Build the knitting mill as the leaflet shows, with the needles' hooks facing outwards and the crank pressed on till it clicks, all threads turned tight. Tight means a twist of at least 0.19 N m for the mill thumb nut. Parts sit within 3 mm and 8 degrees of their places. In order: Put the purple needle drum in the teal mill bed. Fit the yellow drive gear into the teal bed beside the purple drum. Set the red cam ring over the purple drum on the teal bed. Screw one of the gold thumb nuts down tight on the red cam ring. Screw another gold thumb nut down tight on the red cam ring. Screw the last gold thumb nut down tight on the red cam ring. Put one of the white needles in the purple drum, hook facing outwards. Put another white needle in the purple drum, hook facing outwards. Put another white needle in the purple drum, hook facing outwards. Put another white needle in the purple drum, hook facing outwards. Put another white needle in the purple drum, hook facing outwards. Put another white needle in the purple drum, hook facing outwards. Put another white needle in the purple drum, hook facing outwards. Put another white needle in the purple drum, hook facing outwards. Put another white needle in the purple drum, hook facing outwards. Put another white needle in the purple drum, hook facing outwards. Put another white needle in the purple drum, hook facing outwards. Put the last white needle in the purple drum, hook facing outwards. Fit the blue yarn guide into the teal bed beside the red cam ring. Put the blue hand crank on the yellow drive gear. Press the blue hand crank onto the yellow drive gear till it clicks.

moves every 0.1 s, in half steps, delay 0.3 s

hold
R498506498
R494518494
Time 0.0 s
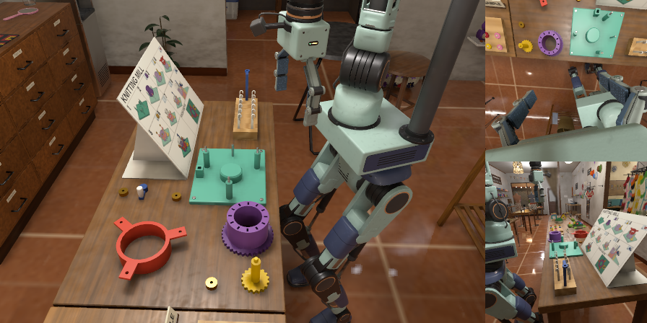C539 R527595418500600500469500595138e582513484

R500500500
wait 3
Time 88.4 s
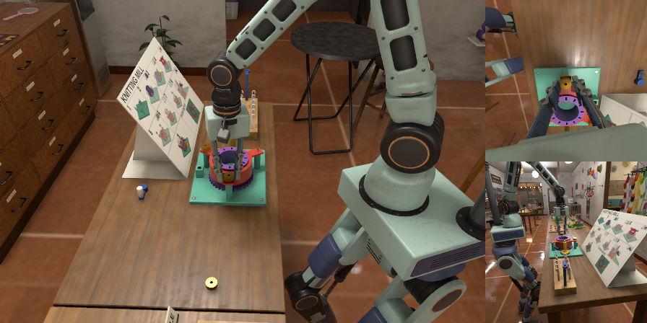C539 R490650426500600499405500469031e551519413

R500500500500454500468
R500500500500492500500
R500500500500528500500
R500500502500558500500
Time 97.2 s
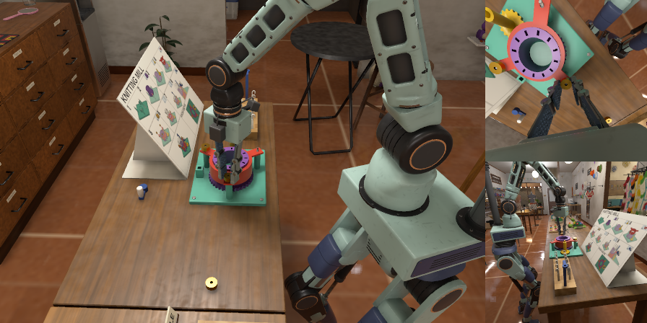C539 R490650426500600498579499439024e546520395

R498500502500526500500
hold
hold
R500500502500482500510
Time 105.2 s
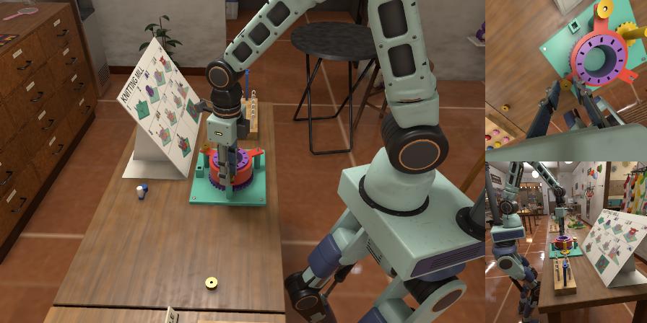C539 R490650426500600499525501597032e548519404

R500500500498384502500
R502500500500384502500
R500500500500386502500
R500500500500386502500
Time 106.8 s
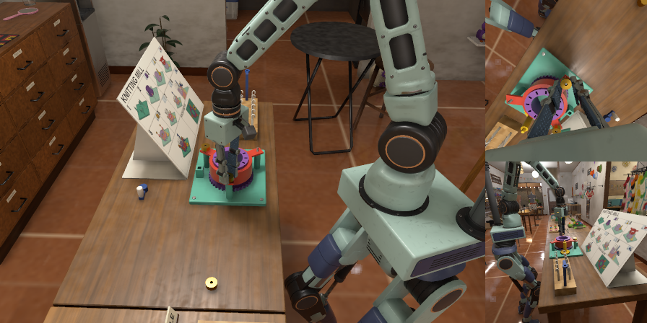C539 R490650426500600499440499420024e552520416

R500500500500606498500
R500500500500612498500
R500500500500614496500
R498500500500612496500
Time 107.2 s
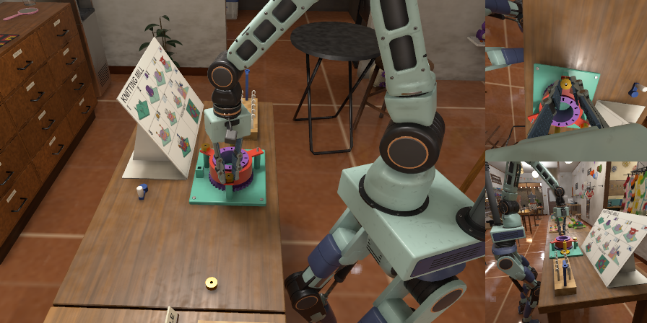C539 R490650426500600499404499471023e552519414

R498500500500612496500
R498500500500612498500
R498500500500612498500
R498500500500612498500
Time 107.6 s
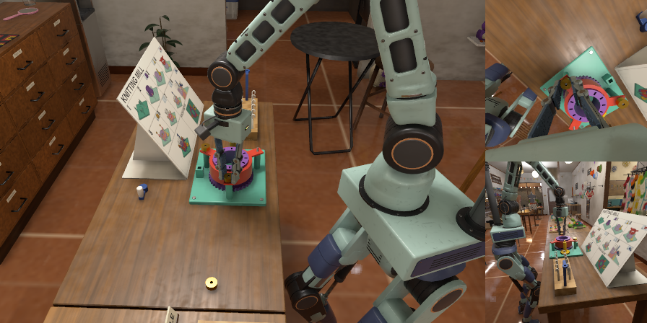C539 R490650426500600499415500552023e550519410

R496500500498612498500
R496500500498614498500
R496500502500612498500
R496500502500614498500
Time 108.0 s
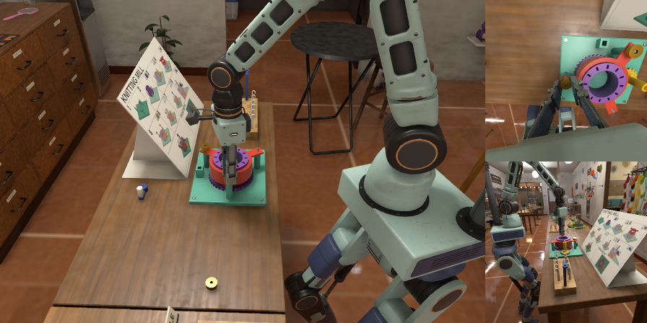C539 R491650426500600499482501598023e549519406

R496500502500612498500
R496500502500610500500
R496500502500610500500
R496500504500602500500
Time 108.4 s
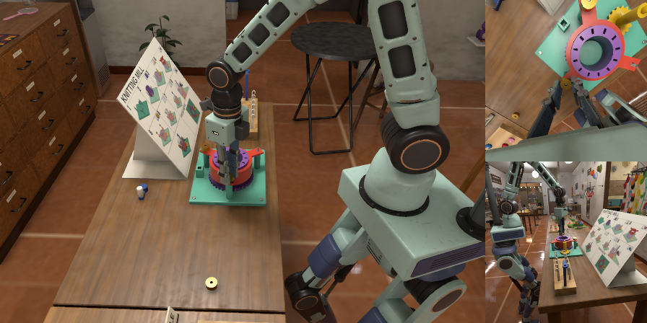C539 R490650426501600499561501579023e548520403

R498500504500590498500
R498500504502568498500
R498500504502548498500
R498500504502526500500
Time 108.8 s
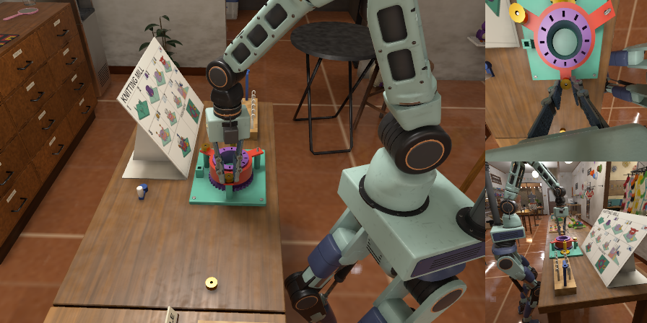C539 R490651426500600498599500513023e547520399

hold
hold
R498500504500512500500
R498500504500524500500
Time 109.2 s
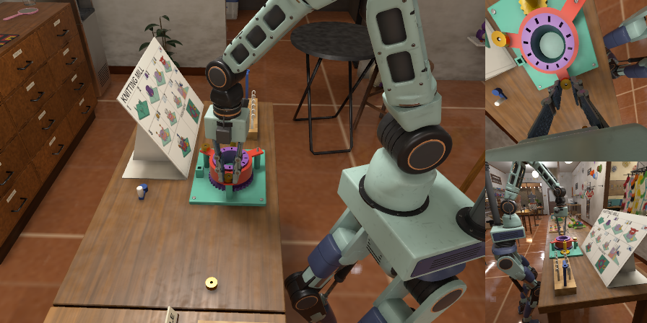C539 R490651426500600498599500483023e546520397

R498500504502530500500
R498500504502530500500e498500500
R498500504500518500500
R498500504500508500500
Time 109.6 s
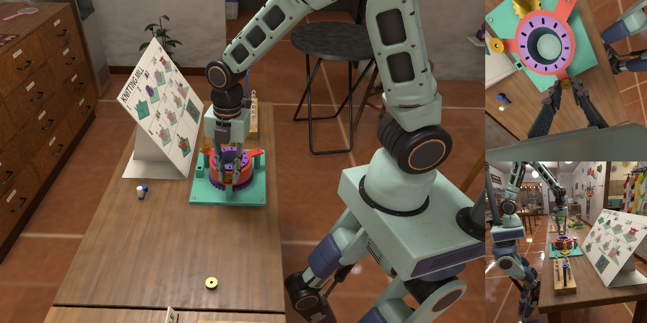C539 R490651426500600498596500472023e546520397

hold
hold
R498500504500502500510
R498500504500502500509
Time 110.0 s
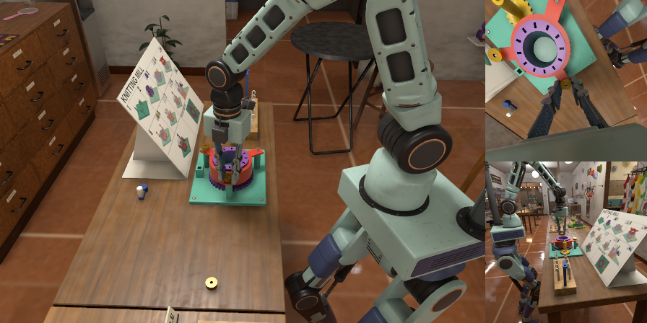C539 R490651426500600498593499463023e546520397

hold
hold
hold
hold
R500488500
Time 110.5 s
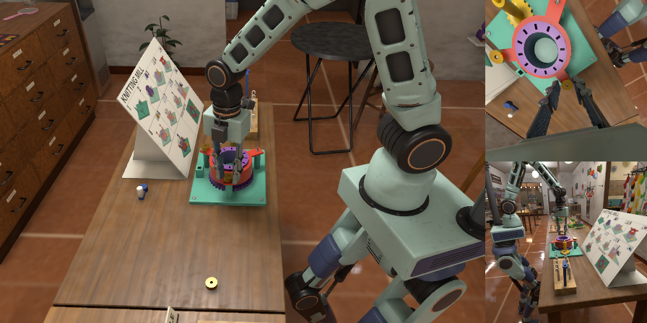C539 R490651426500600498592499462032e545520397

R500474498500498500500
R500454492500494500500
R499446486500486500500
R496458472500474500500
R493478456500460500513
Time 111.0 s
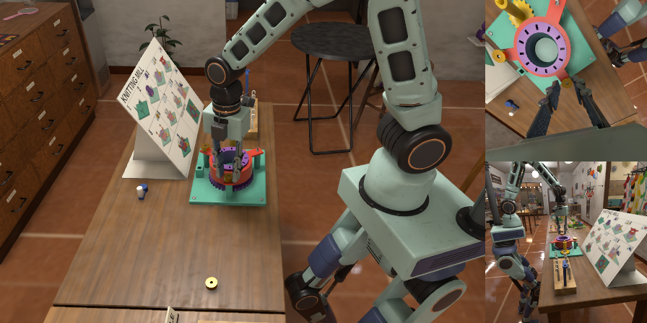C539 R490648426500600498593500462032e547519397

R492502438502446500500
R492520426502434500500
R489530411500420500500
R486534397498408500500
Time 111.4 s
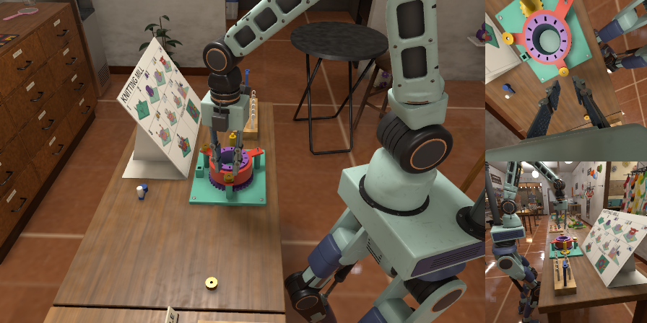C539 R489639420500600499598500480032e555517396

R485536387500398500500
R485536385500396500500
R487536385498398500500
R488534393498404502500
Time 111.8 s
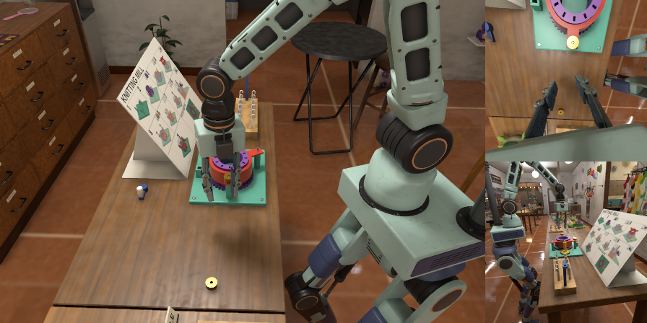C539 R487645401500600499592500538045e552518392

R488530407498414502500
R489526422498430500500
R492532440498448500500
R496536458498462500500
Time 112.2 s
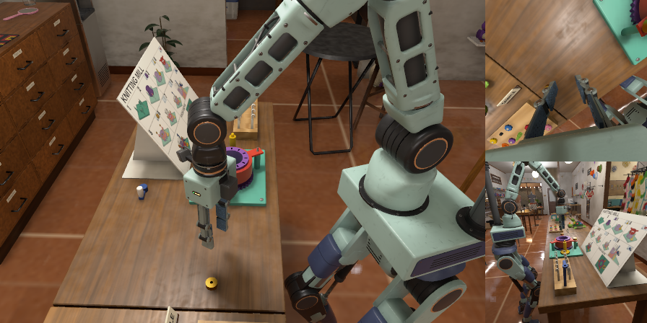C539 R484652377501600500541499591045e545521386

R499534478498478500500
R498528492
R500516498500498502500
hold
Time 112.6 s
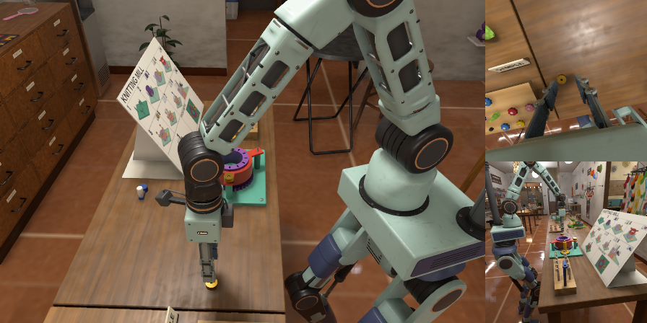C539 R483659363501600500499500600045e539525382

hold
hold
hold
R500506498500500500495
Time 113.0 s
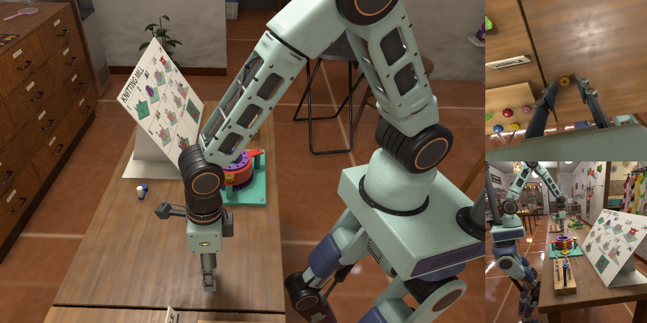C539 R483663362500600500495500600045e536527381

R502514494
R502520494
R502524496500502498500
R500522498
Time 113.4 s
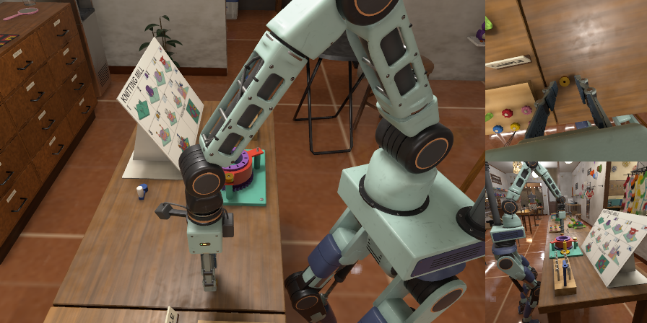C539 R483664362500600500495500600040e536527381

R498518498
hold
R500502500
R502500500500500502460
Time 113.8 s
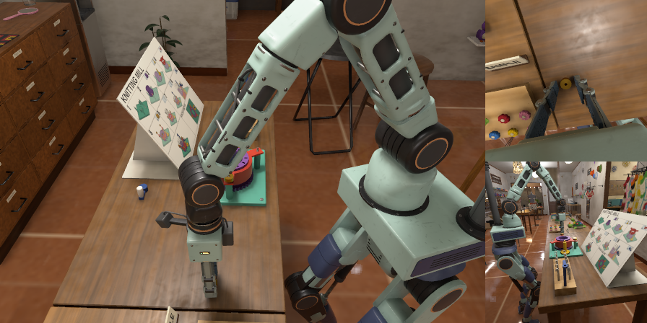C539 R483669361501600500496500600040e533530379

hold
R500500500
hold
hold
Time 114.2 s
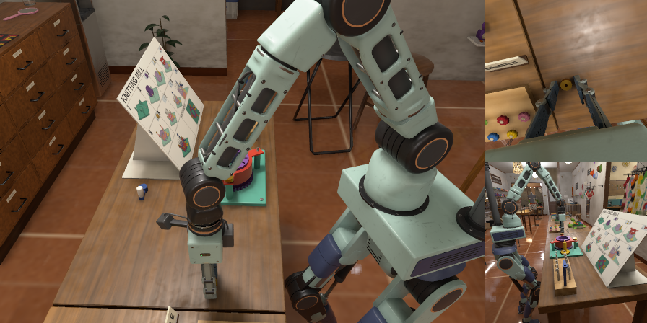C539 R483669361500600500496500600036e532530379

hold
hold
hold
R500488500
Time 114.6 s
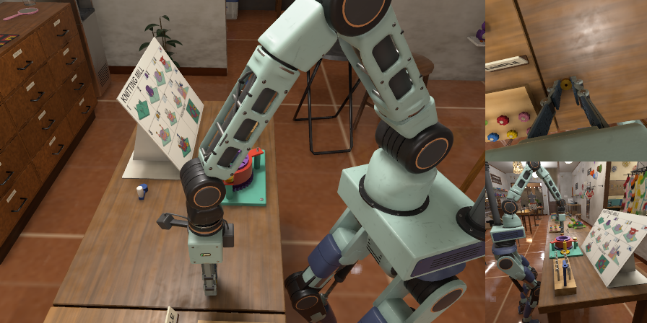C539 R483669361500600500496500600024e532530379

R500474504500498500500
R505458514500490500500
R510452529498478498500
R515460549500464498500
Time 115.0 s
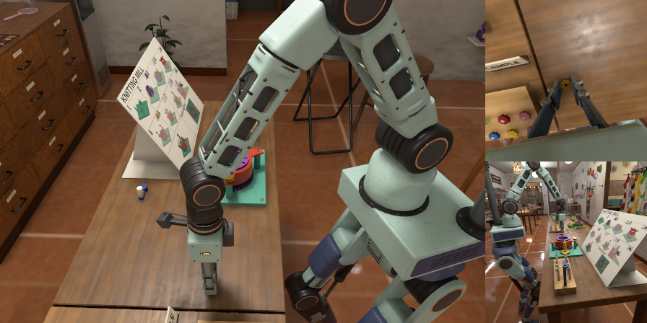C539 R483668361500600500496500600024e533530379

R518470569500452500500
R525474589500438500500
R528472605500426500500
R533468618500418500500
